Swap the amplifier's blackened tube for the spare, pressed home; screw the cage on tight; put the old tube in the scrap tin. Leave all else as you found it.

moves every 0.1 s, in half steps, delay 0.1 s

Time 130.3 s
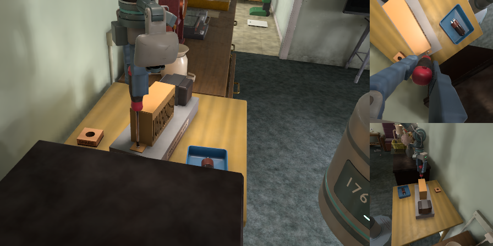C533 R479578387500600500532500405031e556457375

R488506499500622502500
R488506500502620502500
R488506503502620500500
R490506507503620501500
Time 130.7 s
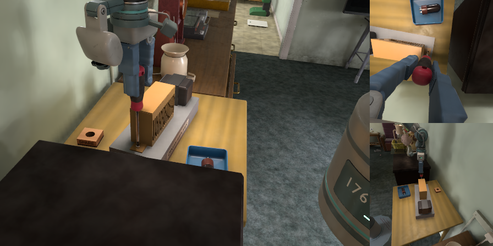C533 R476578387500600500448500415031e554459375

R493506511501622502500
R497506513502622501500
R499506515502622501500
R502506515502620500500
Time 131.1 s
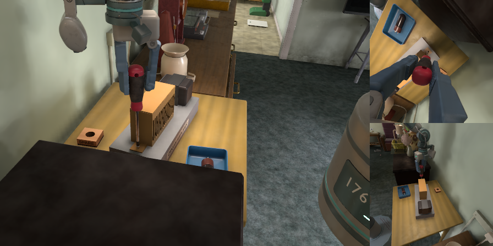C533 R474578389500600500401500486031e552461376

R506506514502620500500
R509506513502622500500
R512506512502622499500
R514506509500620500500
